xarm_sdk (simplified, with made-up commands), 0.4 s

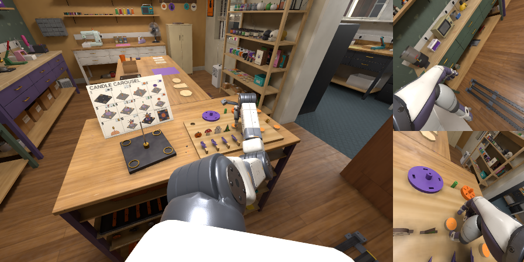R -41 -880 66, 1 -5 -100, 1 -100 5, 31, tips 15 15 125, 15 78 125, 6 43 74, -10 40 66, -22 39 59. L 555 313 247, 0 0 -100, -100 0 0, 96, tips 15 12 123, 21 -106 124, 4 -106 125, -13 -107 122, -28 -104 102. Base. Head -81 37. Camera 64 -85 577, 13 -78 -61, -99 -16 0
right.set_servo_cartesian([-40.6, -879.7, 66.1, 177.3, -0.3, 0.8])
right.set_gripper_position(278)
right.move_thumb(14.6, 14.5, 124.8)
right.move_index(15.2, 78.4, 125.2)
right.move_middle(6.3, 43.4, 74.3)
right.move_ring(-9.9, 40.1, 66.0)
right.move_little(-21.6, 39.3, 59.1)
left.set_servo_cartesian([554.6, 312.9, 247.5, -180.0, 0.0, -90.0])
left.set_gripper_position(850)
left.move_thumb(15.1, 12.0, 123.1)
left.move_index(21.1, -105.6, 124.2)
left.move_middle(4.0, -106.2, 125.3)
left.move_ring(-12.6, -106.9, 121.5)
left.move_little(-28.1, -104.4, 102.2)
base.move(0.0, 0.0, 0.0)
head.move(-80.7, 37.3)

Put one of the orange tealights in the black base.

right.set_servo_cartesian([-39.2, -880.2, 41.1, 177.5, 0.1, 0.9])
right.move_index(15.9, 79.3, 125.3)
right.move_middle(6.3, 43.7, 74.1)
right.move_ring(-9.9, 40.0, 65.8)
right.move_little(-21.4, 39.3, 58.8)
left.set_servo_cartesian([554.6, 312.8, 247.5, -180.0, 0.0, -90.0])
base.move(-0.1, 0.0, 0.0)
head.move(-80.6, 37.3)
